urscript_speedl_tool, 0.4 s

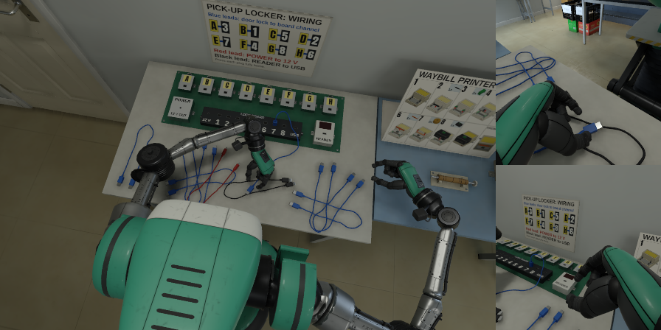R 397 839 259, -58 74 33, 2 -39 92, 12, tips 15 28 125, 15 66 126, 7 43 74, -10 40 66, -21 39 59. L 22 1002 272, -34 85 -40, -77 0 63, 18, tips 15 -24 124, 15 -70 126, 6 -43 74, -10 -40 66, -21 -39 60. Base. Camera 1061, 0 95 32, 100 0 0

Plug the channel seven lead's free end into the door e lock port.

speedl(in_tool([0.000, 0.000, 0.000, 0.00, 0.00, 0.00]), a=5) # right
rq_move(224) # right
set_thumb([0.000, 0.000, 0.000]) # right
set_index([0.000, 0.000, 0.000]) # right
set_middle([0.000, 0.000, 0.000]) # right
set_ring([0.000, 0.000, 0.000]) # right
set_little([0.000, 0.000, 0.000]) # right
speedl(in_tool([0.012, -0.002, 0.029, 0.02, 0.08, -0.01]), a=5) # left
rq_move(208) # left
set_thumb([0.000, 0.000, 0.000]) # left
set_index([0.000, 0.000, 0.000]) # left
set_middle([0.000, 0.000, 0.000]) # left
set_ring([0.000, 0.000, 0.000]) # left
set_little([0.000, 0.000, 0.000]) # left
set_base([0.000, 0.000, 0.000])
